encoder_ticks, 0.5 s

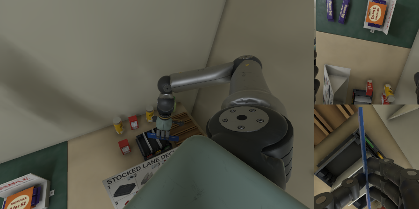R joints 60 77 -81 125 -75 -12 9, 342 -345 157, -6 8 -100, -58 81 10, 0, tips 0 -8 145, 23 8 147, 0 8 147, -23 8 147. L joints 144 29 -134 94 -76 45 -52, 541 241 517, 0 0 -100, 97 -26 0, 126, tips 0 76 145, 23 -74 147, 0 -74 147, -23 -74 147. Torso joints 924. Base. Head -46 47. Camera 110 -58 800, 47 -48 -74, -72 -70 0
2726,2919,1125,3466,1191,1911,2154,0,0,-8,145,23,8,147,0,8,147,-23,8,147,3688,2375,528,3117,1182,2556,1452,126,0,76,145,23,-74,147,0,-74,147,-23,-74,147,924,0,0,2048,1528,2587

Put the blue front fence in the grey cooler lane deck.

2847,2800,944,3472,1199,1871,1894,0,0,7,138,23,0,144,0,0,144,-23,1,144,3690,2376,529,3118,1181,2556,1452,126,0,76,145,23,-74,147,0,-74,147,-23,-74,147,924,0,0,2048,1528,2587
